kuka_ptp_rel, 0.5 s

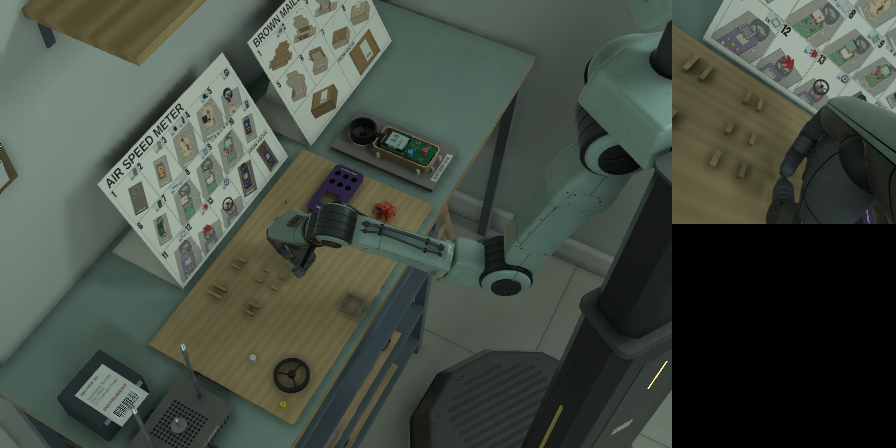R joints -57 10 104 -24 -85 32, 428 415 806, 1 -6 -100, 94 34 -1, 0, tips 22 42 129, 24 68 131, 8 52 82, -13 49 72. Torso joints 612. Base. Camera -491 780 2288, 52 -27 -81, -47 -88 -1

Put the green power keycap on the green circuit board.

PTP_REL {A1 15.84, A2 -9.68, A3 3.80, A4 32.51, A5 21.38, A6 -2.17}
SET_middle({middle_x 0.1, middle_y 1.0, middle_z -0.9})
SET_ring({ring_x 0.0, ring_y 1.0, ring_z -0.9})
